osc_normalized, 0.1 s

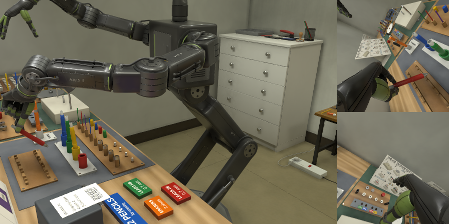R 606 -232 356, 0 0 -100, 100 0 0, 96, tips 15 -12 123, 21 106 124, 4 106 125, -13 107 122, -28 104 102. L 660 167 134, 38 4 -92, -14 99 -1, 2, tips 15 -33 124, 16 -55 126, 6 -44 70, -10 -41 62, -21 -39 56. Base. Camera 629 1128 505, -41 -84 -36, -90 44 0

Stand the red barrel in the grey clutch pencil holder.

[0.000, 0.000, 0.000, 0.000, 0.000, 0.000, -1.00, 0.000, 0.000, 0.000, 0.000, 0.000, 0.000, 0.000, 0.000, 0.000, 0.000, 0.000, 0.000, 0.000, 0.000, 0.000, -0.041, 0.080, 0.030, 0.019, -0.097, 0.002, 1.00, 0.000, 0.000, 0.000, 0.000, 0.000, 0.000, 0.000, 0.000, 0.000, 0.000, 0.000, 0.000, 0.000, 0.000, 0.000, 0.000, 0.000, 0.000]
